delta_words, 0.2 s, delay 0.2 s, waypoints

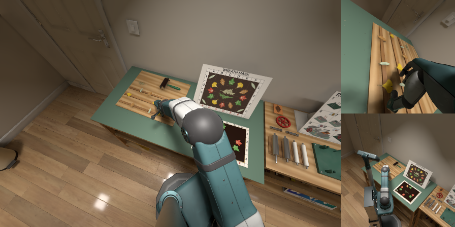R -78 740 447, 4 100 1, -45 0 90, 29, tips 16 17 107, 16 77 107, 6 43 74. Base. Head 58 60. Camera 788, 0 87 50, 100 0 0

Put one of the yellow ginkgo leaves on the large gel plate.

R left 7 down 29 near 4 tipaway 0 open 1t500500500i500500500m500500500 B500500500 E495499
